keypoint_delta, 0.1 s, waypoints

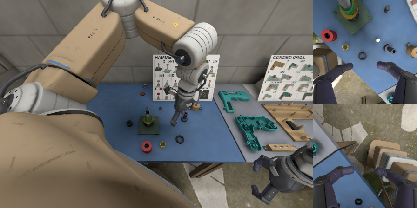R 334 442 50, 0 100 0, -58 0 -81, 46, tips 0 -32 130, 0 31 131. L 100 391 267, 0 100 0, 60 0 80, 52, tips 0 35 134, 0 -34 134. Base. Head 43 48. Camera 542, 0 74 67, 100 0 0

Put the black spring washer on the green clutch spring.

R501500499496500498501500505t500500500i500500500 L506534491502500505497500497t500500499i500500500 E499500
